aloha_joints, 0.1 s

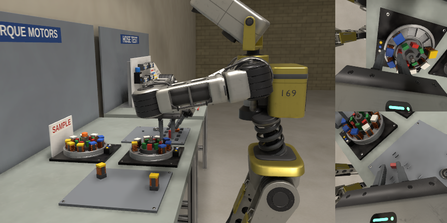R joints 82 93 -108 121 -65 32 -55, 368 -279 58, 38 60 -70, 85 -53 0, 28. L joints 78 10 -85 103 -101 95 4, 349 -34 81, 0 0 -100, 100 2 0, 33. Torso joints 438. Base. Camera 116 1102 422, 19 -96 -21, -98 -19 -2
[1.370, 0.175, -1.486, 1.806, -1.755, 1.663, 0.063, 0.30, 1.429, 1.628, -1.879, 2.110, -1.129, 0.560, -0.952, 0.25, 0.438, 0.000, 0.000, 0.000]

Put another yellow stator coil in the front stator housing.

[1.370, 0.175, -1.486, 1.806, -1.755, 1.663, 0.063, 0.30, 1.452, 1.574, -1.834, 2.068, -1.152, 0.726, -0.978, 0.25, 0.438, 0.000, 0.000, 0.000]
